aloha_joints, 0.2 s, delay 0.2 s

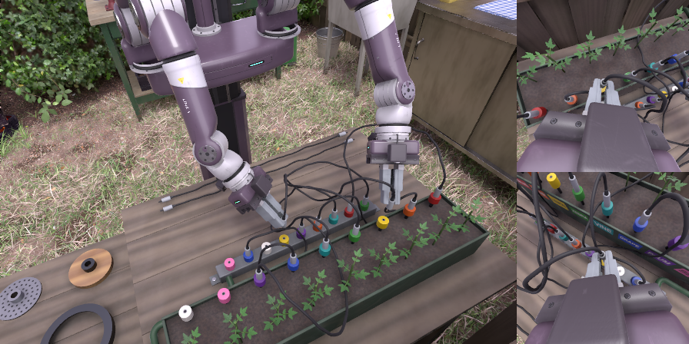R joints -5 27 75 55 -60 -26 28, 537 -61 128, 52 42 -74, 65 -76 2, 11. L joints 6 38 50 57 -86 -23 57, 631 160 178, 58 -34 -74, -51 -86 -1, 11. Torso joints 870. Base. Camera 920 -247 706, -66 25 -70, 42 91 -6
[0.105, 0.665, 0.877, 0.993, -1.504, -0.409, 0.986, 0.12, -0.092, 0.465, 1.305, 0.964, -1.040, -0.450, 0.497, 0.12, 0.870, 0.000, 0.000, 0.000]

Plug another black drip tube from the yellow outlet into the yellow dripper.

[0.108, 0.721, 0.875, 0.955, -1.485, -0.423, 0.976, 0.00, -0.091, 0.583, 1.330, 0.855, -0.967, -0.482, 0.435, 0.00, 0.870, 0.000, 0.000, 0.000]
